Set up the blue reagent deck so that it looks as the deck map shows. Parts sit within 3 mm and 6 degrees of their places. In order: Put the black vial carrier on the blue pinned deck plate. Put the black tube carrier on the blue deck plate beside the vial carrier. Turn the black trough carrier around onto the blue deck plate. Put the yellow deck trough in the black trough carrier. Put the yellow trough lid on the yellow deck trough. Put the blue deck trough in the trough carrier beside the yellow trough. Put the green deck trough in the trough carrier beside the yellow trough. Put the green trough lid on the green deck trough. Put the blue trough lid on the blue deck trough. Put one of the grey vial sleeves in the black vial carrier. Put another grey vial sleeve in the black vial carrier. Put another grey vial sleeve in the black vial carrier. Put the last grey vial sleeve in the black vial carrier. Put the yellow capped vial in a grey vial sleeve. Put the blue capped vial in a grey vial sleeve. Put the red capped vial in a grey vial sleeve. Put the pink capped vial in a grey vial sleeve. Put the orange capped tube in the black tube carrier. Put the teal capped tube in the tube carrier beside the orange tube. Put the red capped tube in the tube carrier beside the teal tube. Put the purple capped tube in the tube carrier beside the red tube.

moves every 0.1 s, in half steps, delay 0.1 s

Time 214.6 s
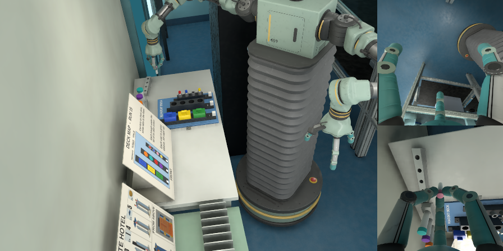C543 R428750647494600500584505446009t500487646i511506646m490505647e484658681 L597717442500600500424500565142t500582647i571459647m429459647e664669462

R605496421498486498500
R605498421498486500500
R605498421500486500500
R603498421500488498500
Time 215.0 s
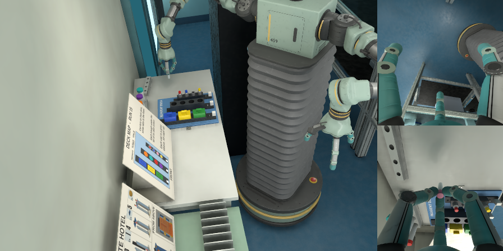C543 R446750632494600499588505454009t500487646i511506646m490505647e486655682 L597716442500600500424500565142t500582647i571459647m429459647e664669462

R603498421500490498500
R603498421498492498500
R596504428498492500500
R583512437
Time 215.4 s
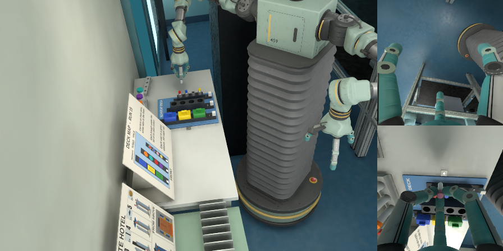C543 R464750618495600499591505460009t500487646i511506646m490505647e483658679 L597717442500600500424500565142t500582647i571459647m429459647e664669462

R561522456500496500500
R537530473
R517530490
R506518499
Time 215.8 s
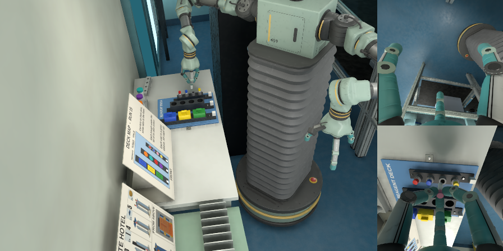C543 R476754608494600498593505462009t500487646i511506646m490505647e478667674 L597717442500600500424500565142t500582647i571459647m429459647e664669462

hold
R502498502
hold
hold
R500498502500500498500
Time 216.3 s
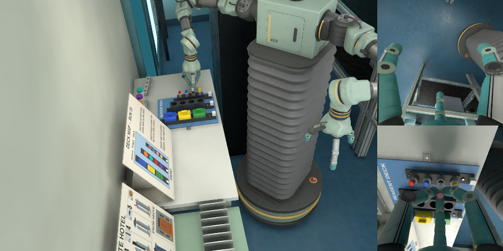C543 R477756608495600498593504462009t500487646i511506646m490505647e478668673 L597716442500600500424500565142t500582647i571459647m429459647e664669462

R498502502499500494500
R498504502499500492500
R498508500
R500510502
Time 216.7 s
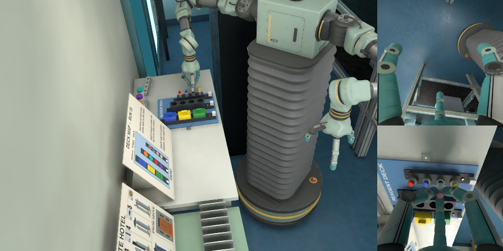C543 R476757608498600498593501462009t500487646i511506646m490505647e478668673 L597717442500600500424500565142t500582647i571459647m429459647e664669462

R502512502
R502512502
R502510502
R502510502
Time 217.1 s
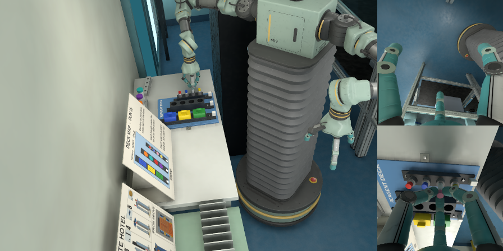C543 R476759608499600498593501462009t500487646i511506646m490505647e478669673 L597717442500600500424500565142t500582647i571459647m429459647e664669462

R502510502
R502512502
R502512502
R502510502
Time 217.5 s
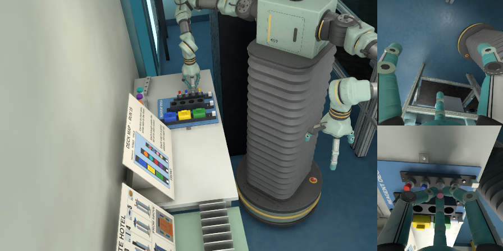C543 R476762608499600498593501462009t500487646i511506646m490505647e477671672 L597717442500600500424500565142t500582647i571459647m429459647e664669462

R502510500500500500500
R500510502
R500512502
R502512502
